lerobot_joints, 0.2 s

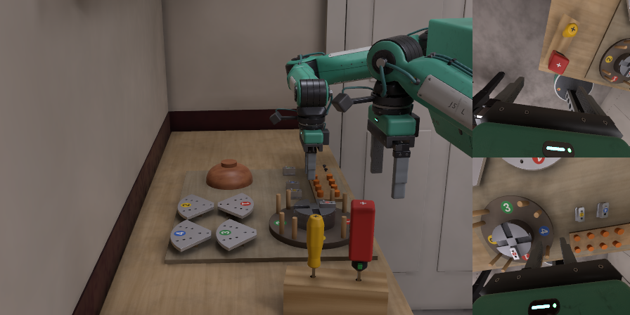R joints 77 27 -85 114 -101 93 -90, 476 -43 121, 0 1 -100, -7 -100 -1, 36. L joints 49 74 -26 123 94 -115 44, 430 417 277, 0 0 -100, 0 -100 0, 110. Torso joints 692. Base. Camera 743 1322 635, -5 -95 -32, -100 6 -2
{"right_j1.pos": 77.0, "right_j2.pos": 26.9, "right_j3.pos": -85.1, "right_j4.pos": 113.9, "right_j5.pos": -101.4, "right_j6.pos": 93.2, "right_j7.pos": -89.9, "right_grip.pos": 32, "left_j1.pos": 48.9, "left_j2.pos": 74.1, "left_j3.pos": -26.5, "left_j4.pos": 122.9, "left_j5.pos": 94.0, "left_j6.pos": -115.2, "left_j7.pos": 43.7, "left_grip.pos": 100, "t1.pos": 691.8, "forward.pos": 0.0, "left.pos": 0.0, "turn_left.pos": 0.0}

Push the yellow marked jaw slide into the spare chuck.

{"right_j1.pos": 76.1, "right_j2.pos": 34.7, "right_j3.pos": -85.4, "right_j4.pos": 115.4, "right_j5.pos": -102.2, "right_j6.pos": 91.5, "right_j7.pos": -96.1, "right_grip.pos": 32, "left_j1.pos": 48.8, "left_j2.pos": 74.3, "left_j3.pos": -26.4, "left_j4.pos": 122.9, "left_j5.pos": 93.9, "left_j6.pos": -115.1, "left_j7.pos": 43.6, "left_grip.pos": 100, "t1.pos": 691.8, "forward.pos": 0.0, "left.pos": 0.1, "turn_left.pos": 0.0}
